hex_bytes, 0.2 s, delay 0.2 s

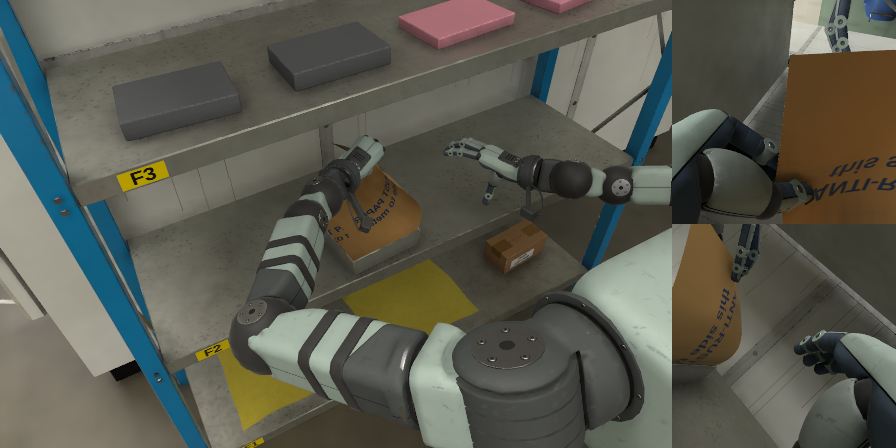R 217 673 822, -56 74 36, -58 -67 47, 81, tips 12 -24 95, 18 102 96, 3 103 97, -10 104 94. L 33 616 822, 12 63 77, -63 65 -44, 0, tips 12 -31 105, 18 -42 105, 3 -39 106, -10 -38 102. Camera 1336, -4 69 72, 100 6 0

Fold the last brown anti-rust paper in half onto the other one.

8B98D38FA93382B8AC00080080080080080080080080080080080080085497E8AA81A7F57FEFFF800800800800800800800800800800800800
